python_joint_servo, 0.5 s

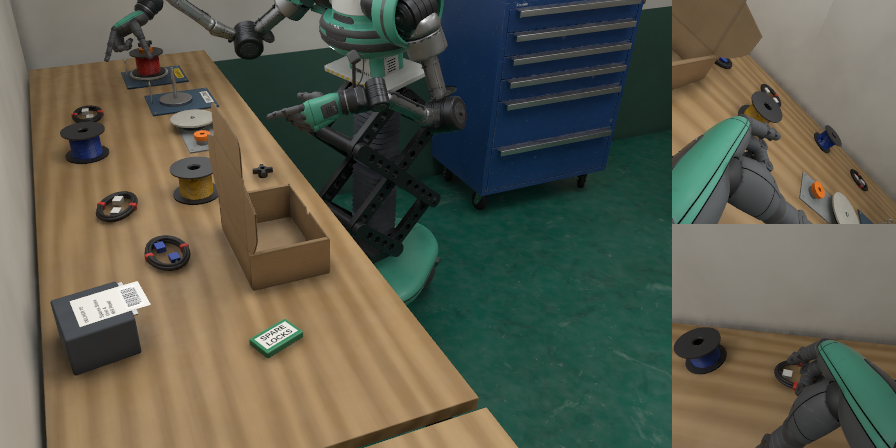R joints 35 36 10 99 46 -82 38, 596 -368 175, 24 51 -83, 90 -44 -1, 72, tips 15 -12 123, 15 106 124, 6 44 74, -10 41 66, -21 39 60. L joints -9 15 24 133 74 -62 46, 441 200 163, 25 -94 -21, -95 -29 14, 72, tips 15 12 123, 15 -106 124, 6 -44 75, -10 -40 66, -21 -39 60. Torso joints 220. Base. Camera 1294 1485 768, -53 -67 -52, -79 62 0
right.servo_j([0.604, 0.632, 0.178, 1.731, 0.799, -1.429, 0.658])
right.gripper.move(0.072)
right.move_thumb(0.015, -0.012, 0.123)
right.move_index(0.015, 0.106, 0.124)
right.move_middle(0.006, 0.044, 0.074)
right.move_ring(-0.010, 0.041, 0.066)
right.move_little(-0.021, 0.039, 0.060)
left.servo_j([-0.151, 0.260, 0.416, 2.324, 1.287, -1.076, 0.799])
left.gripper.move(0.072)
left.move_thumb(0.015, 0.012, 0.123)
left.move_index(0.015, -0.106, 0.124)
left.move_middle(0.006, -0.044, 0.075)
left.move_ring(-0.010, -0.040, 0.066)
left.move_little(-0.021, -0.039, 0.060)
torso.move(0.220)
base.move(0.000, 0.000, 0.000)

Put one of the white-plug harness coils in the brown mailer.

right.servo_j([0.732, 0.609, 0.125, 1.277, 0.786, -1.171, 0.426])
right.move_index(0.016, 0.106, 0.124)
left.move_index(0.016, -0.106, 0.124)
